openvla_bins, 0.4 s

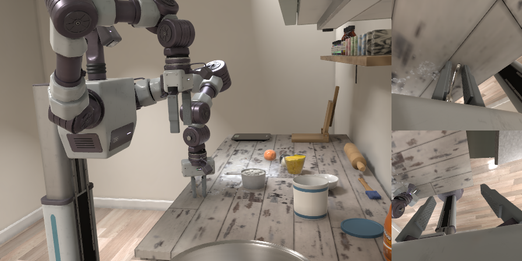R -37 -17 978, 5 98 18, -25 19 -95, 104. L 13 235 1332, 4 97 25, -99 8 -14, 23. Camera 470, -5 -98 -18

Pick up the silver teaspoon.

128 128 128 128 128 128 255 128 129 128 128 128 128 20
